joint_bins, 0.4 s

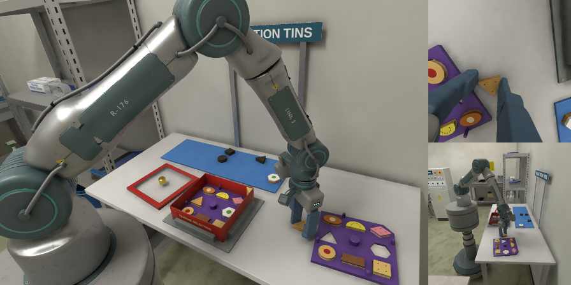R joints 49 52 100 10 29 -9, 410 -407 22, 6 6 -100, 75 66 8, 42. Torso joints 231. Base. Camera -177 -444 611, 80 37 -48, 36 -93 -11

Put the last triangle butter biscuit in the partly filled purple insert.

128 130 127 129 126 127 119 128 128 128 128
